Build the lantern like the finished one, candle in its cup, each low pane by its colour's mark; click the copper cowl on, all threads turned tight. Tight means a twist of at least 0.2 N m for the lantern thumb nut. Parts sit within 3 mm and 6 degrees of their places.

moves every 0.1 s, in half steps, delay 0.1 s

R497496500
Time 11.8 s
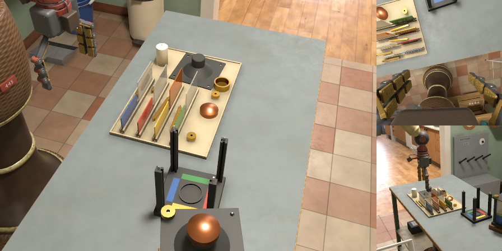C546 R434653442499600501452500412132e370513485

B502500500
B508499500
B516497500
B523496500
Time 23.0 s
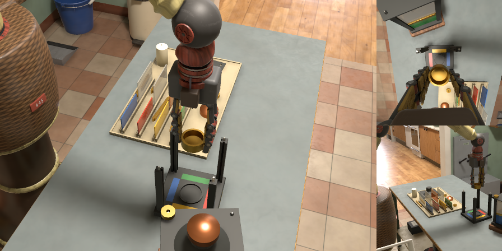C546 R506663399500600500403500526050e429538447

hold
R498496501
R498500501
R497512500
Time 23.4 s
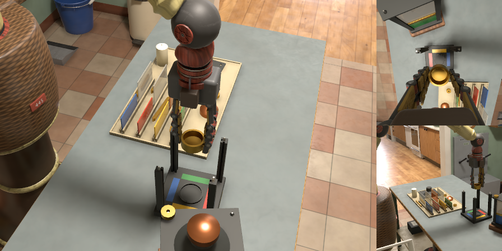C546 R506663399500600500403500526050e429538447

R497528500
R497548500
R497564500
R497576500
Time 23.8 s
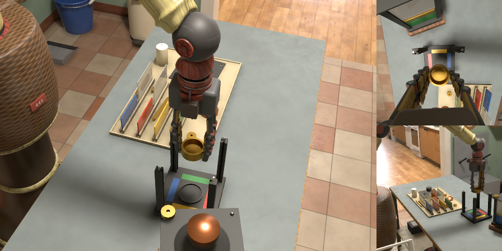C546 R506674399500600500403500526050e432543445

R497580500
R497580500
R496580501
R496576501
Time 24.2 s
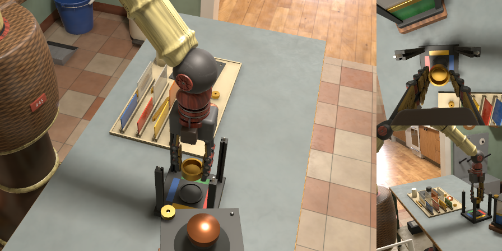C546 R506692399500600500403500526050e437553442

R498568501
R498552501
R496534501
R497512500
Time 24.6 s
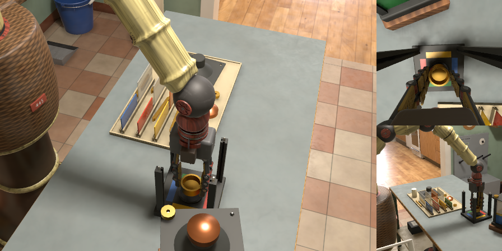C546 R506705399500600500403500526050e441561440

R497498500
hold
hold
R500504500
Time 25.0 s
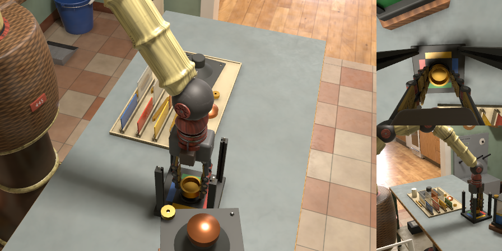C546 R505705399500600500403500526050e441561439

R500512500
R497516500
R497512500500500500510
R497506500500500500509
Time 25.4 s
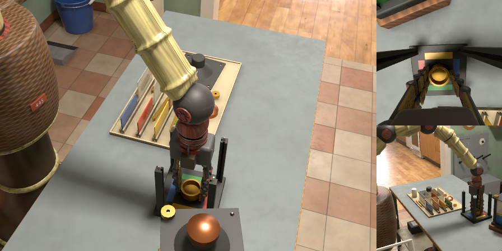C546 R506709399500600500403500526050e442564439

hold
hold
hold
hold
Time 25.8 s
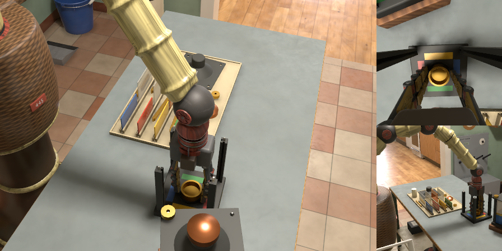C546 R506709399500600500403500526059e442564439

hold
hold
R497478500
R497456500
R497428500
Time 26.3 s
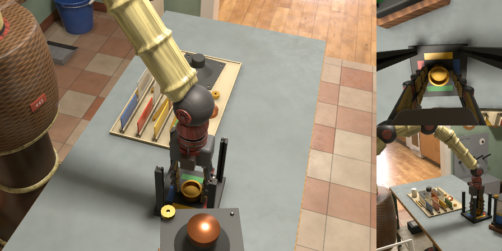C546 R506707399500600500403500526059e441561439

R496412501
R498396501
R497390503
R497386503
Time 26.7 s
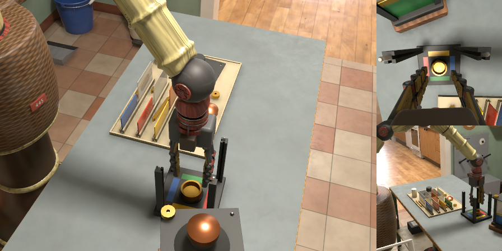C546 R506688399501600499403501526059e435548443

R497388505
R496392520
R490400538501500502495
R487418561
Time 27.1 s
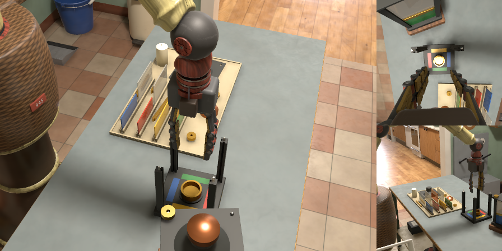C546 R505665402501600500403501526059e427535450

R485442584
R482474599
R482496605
R480514606
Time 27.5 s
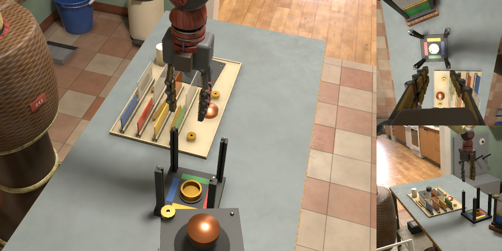C546 R502655421500600499403501526054e422527461

R480518606503500500500
R479520608
R477520606
R479520605
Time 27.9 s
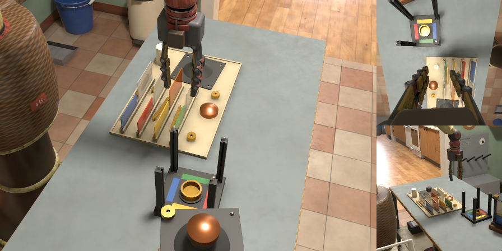C546 R498659444500600499403500526054e419523472

R479520605
R480520606
R480520606
R479520605
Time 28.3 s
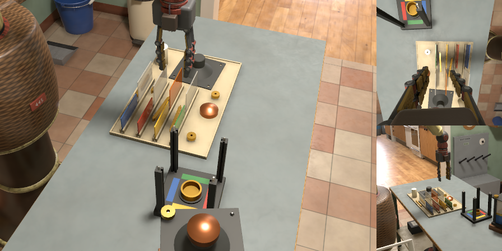C546 R494664467500600499403500526054e418522482

R479520605
R477520606
R480518606
R480518606
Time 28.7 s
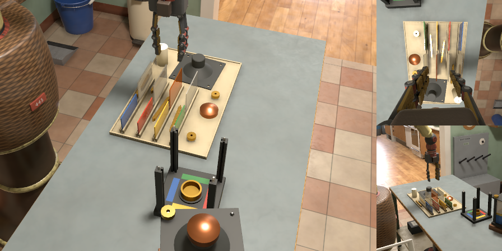C546 R490669491500600499403500526054e418523492

R480520606
R479520605
R479522605
R479528602
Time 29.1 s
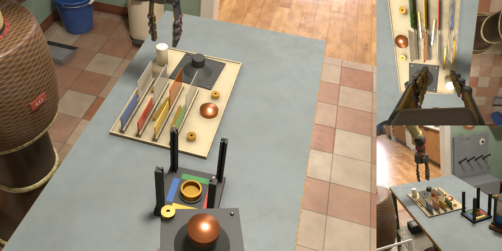C546 R486674514500600499403500526054e419525503

R483534594
R487548571
R491560545
R494552521
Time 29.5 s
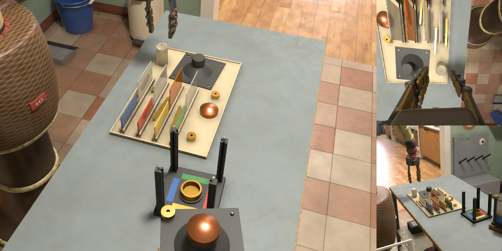C546 R483682530500600499403500526054e422529511

R500536506
R497516500
R496502498
R497496500502500499500
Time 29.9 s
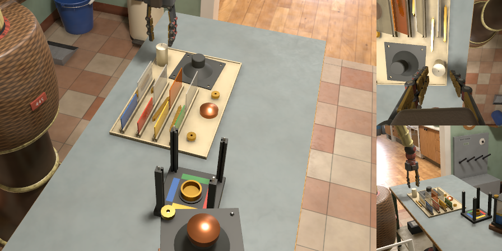C546 R483691533500600499403500526054e427534514

hold
hold
hold
hold
R499512496
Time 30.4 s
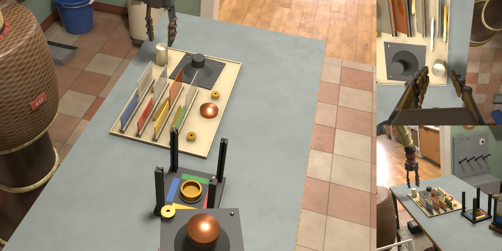C546 R483691533500600500403500526054e427534514

R499526493
R499534493
R499532496
R497530497
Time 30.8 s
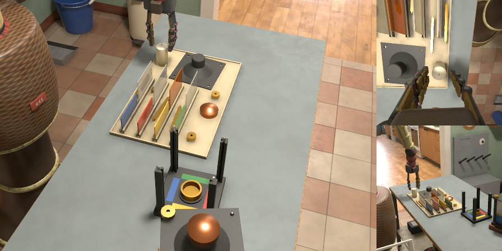C546 R483697532500600500403500526054e431539514

R496524498
R497512500
hold
hold
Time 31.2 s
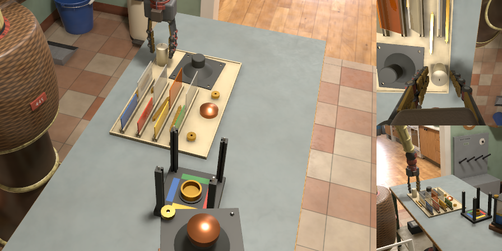C546 R483702532500600500403500526054e433542515

R496496498500500500478
hold
hold
hold
hold
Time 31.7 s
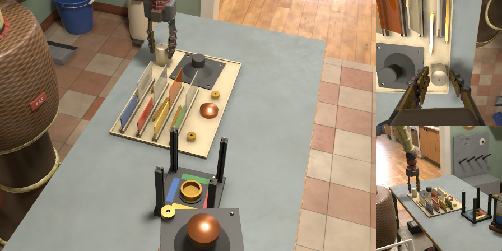C546 R483702532500600500403500526048e433542515

hold
hold
hold
R497496500500500500493
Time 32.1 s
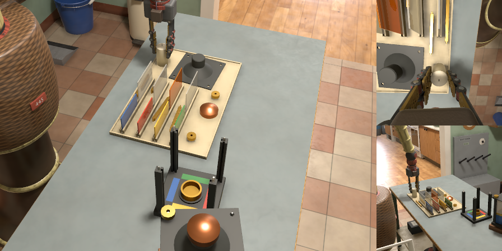C546 R483702532500600500403500526037e433542515

hold
hold
R497496500502500499504
hold
hold
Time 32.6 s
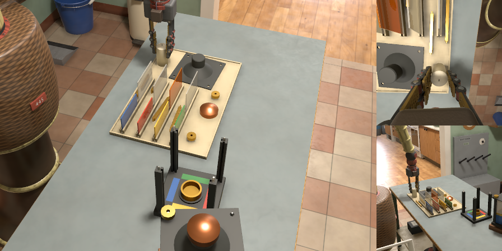C546 R483702532500600500403500526037e433542515

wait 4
R499486498
R499474498
R499458496
R498444488
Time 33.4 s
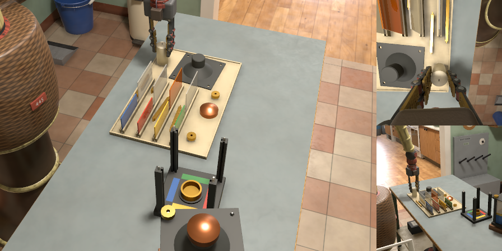C546 R483699532500600500403500526037e430538514

R501426473
R504418452
R510426428498500501500
R513442407
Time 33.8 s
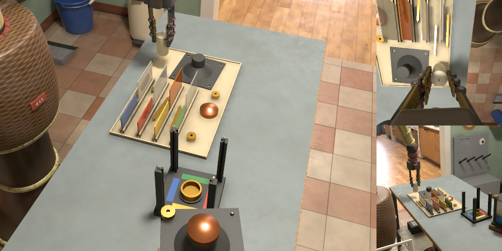C546 R484684525501600501403501526037e423529506

R516456399
R517460396
R514462393
R514462393
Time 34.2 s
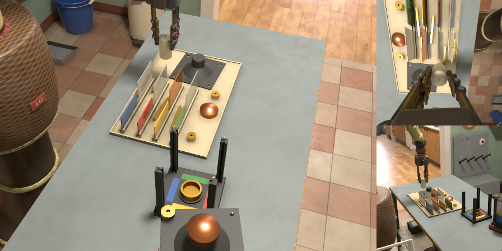C546 R488675503500600501403500526037e420524494

R514464393
R517464394
R517464394
R514464393
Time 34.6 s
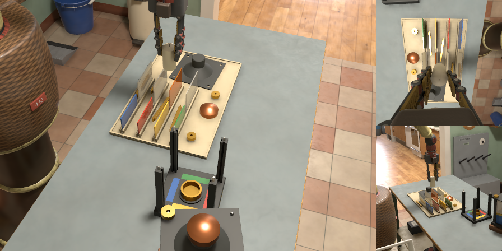C546 R492668481500600501403500526037e418522484

R514464393
R514462393
R514464393
R517462394
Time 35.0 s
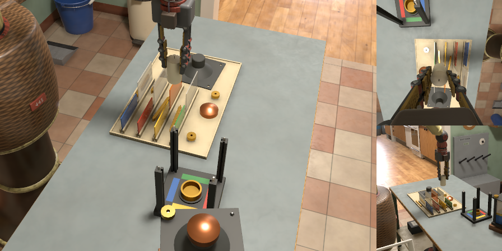C546 R496661458500600501403500526037e418522475

R515464395
R515464395
R515462395
R513464395
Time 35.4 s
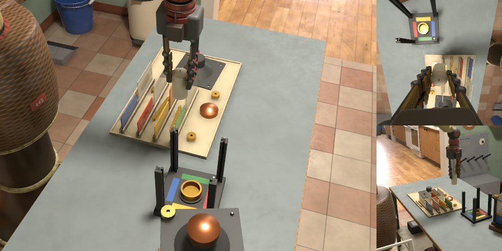C546 R500653435500600501403499526037e419524465

R513464395
R514464396
R515472403
R511486414497502500500
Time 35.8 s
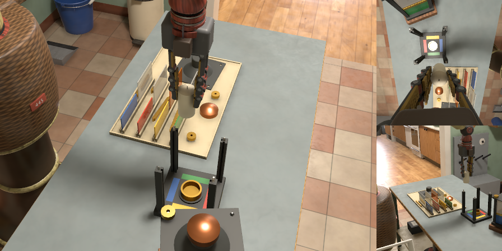C546 R503647415500600501403500526037e421527458

R507512434
R505534456
R500540479
R499532493
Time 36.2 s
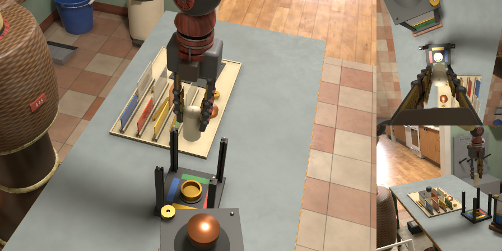C546 R506651399500600501404499527037e425534449

R496516501
R497502503
hold
hold
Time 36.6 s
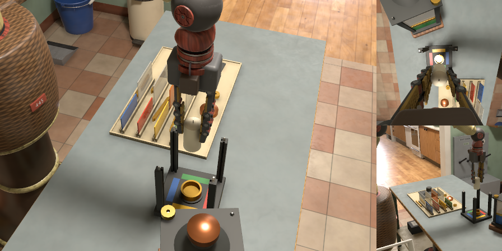C546 R506654399500600500404500527037e426535449

R497498500
hold
hold
hold
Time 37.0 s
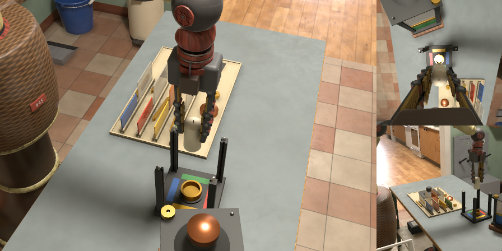C546 R506654399500600500404500527037e426535449

R497498500
hold
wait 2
R498508501
R498524501
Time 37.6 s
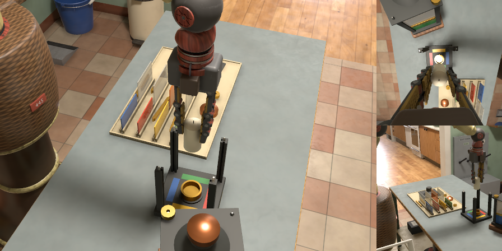C546 R506655399500600500404500527037e426535448

R500544500
R499558498
R497568500
R497572500
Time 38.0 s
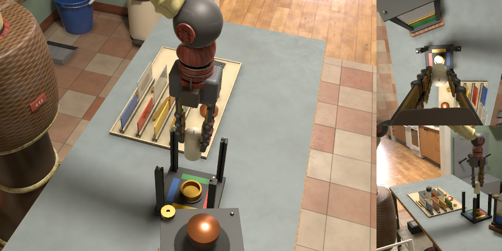C546 R506666399500600500404499527037e430541446

R496574501
R497572500
R497568500
R497562500
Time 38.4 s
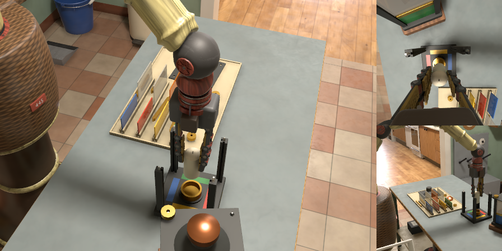C546 R506683399500600500404500527037e435550443

R496546501
R496528501
R497510500
hold
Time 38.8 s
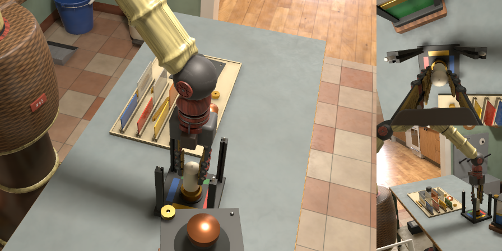C546 R506692399500600500404500527037e437554442

hold
hold
hold
R498506501
R497514503
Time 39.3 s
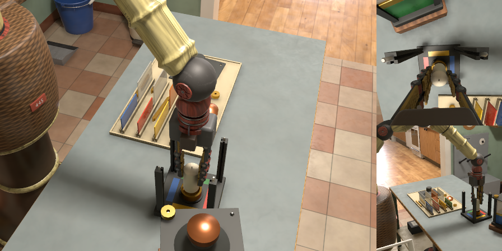C546 R506693399500600500404500527037e437554442

R497518503
R498516501
R497516500
R497514500500500500512
